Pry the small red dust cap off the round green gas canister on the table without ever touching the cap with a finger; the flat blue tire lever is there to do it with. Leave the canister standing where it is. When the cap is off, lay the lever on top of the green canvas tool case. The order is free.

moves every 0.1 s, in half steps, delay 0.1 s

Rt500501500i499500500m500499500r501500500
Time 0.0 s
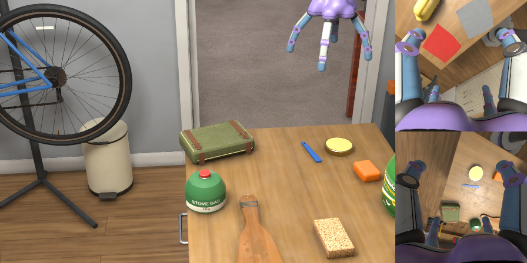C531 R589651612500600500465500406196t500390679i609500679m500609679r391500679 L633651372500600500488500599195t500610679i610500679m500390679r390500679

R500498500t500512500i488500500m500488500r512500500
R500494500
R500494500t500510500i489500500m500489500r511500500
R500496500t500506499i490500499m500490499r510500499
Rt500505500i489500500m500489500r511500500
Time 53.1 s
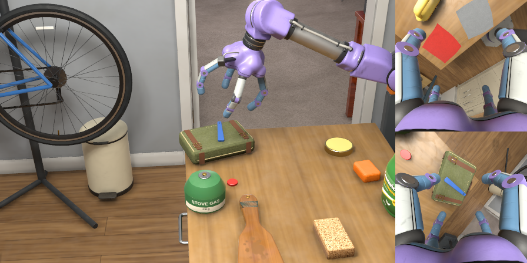C531 R516678599462592510501489599131t500424679i575500678m500575679r423500678 L633651372500600500488500599195t500610679i610500679m500390679r390500679

R504484499
hold
hold
hold
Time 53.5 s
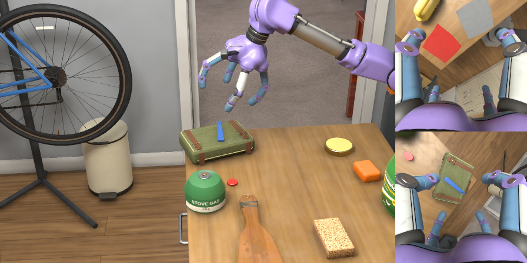C531 R516675598460591510501490599132t500424679i575500678m500575679r424500679 L633651372500600500488500599195t500610679i610500679m500390679r390500679

hold
hold
hold
hold
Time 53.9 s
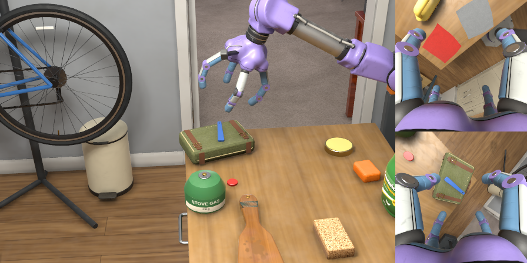C531 R516675598460591510501490599132t500424679i575500678m500575679r424500679 L633651372500600500488500599195t500610679i610500679m500390679r390500679

hold
hold
hold
hold
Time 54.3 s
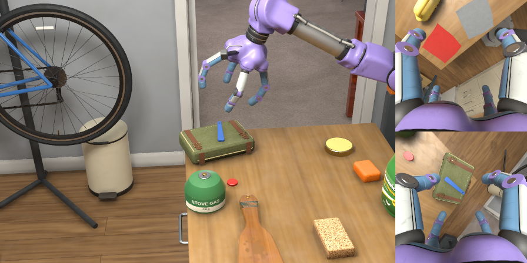C531 R516675598460591510501490599132t500424679i575500678m500575679r424500679 L633651372500600500488500599195t500610679i610500679m500390679r390500679

done
